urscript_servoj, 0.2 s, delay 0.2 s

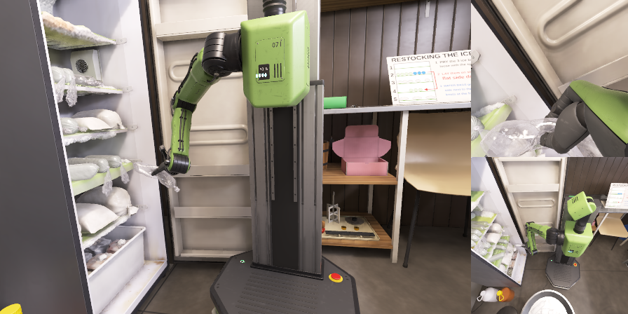R joints -64 48 110 -109 -126, -57 -557 630, 2 -91 -41, -100 -3 2, 2, tips 13 30 124, 21 44 124, 4 49 126, -13 60 121. Torso joints 505. Base. Camera 818 150 882, -92 -35 -19, -35 94 -5
servoj([-1.1170, 0.8424, 1.9255, -1.9008, -2.2078])
rq_move(249)
set_thumb([0.013, 0.030, 0.124])
set_index([0.021, 0.044, 0.124])
set_middle([0.004, 0.049, 0.126])
set_ring([-0.013, 0.060, 0.121])
set_torso([0.505])
set_base([0.000, 0.000, 0.0000])

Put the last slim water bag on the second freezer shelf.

servoj([-1.0977, 0.8264, 1.9035, -1.8858, -2.2220])
rq_move(255)
set_thumb([0.017, 0.053, 0.117])
set_index([0.019, 0.035, 0.119])
set_middle([0.004, 0.043, 0.122])
set_torso([0.549])
set_base([0.000, 0.000, 0.0001])
